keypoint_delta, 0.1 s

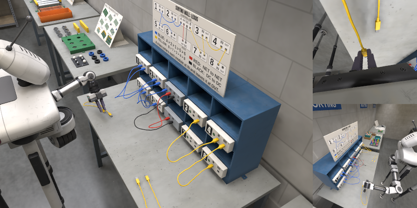R -339 1082 1311, 32 86 -38, 77 -1 64, 14. Base. Camera 1173, 0 62 78, 100 0 0

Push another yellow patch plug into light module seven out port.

R523450465518499511495500496 B500500500
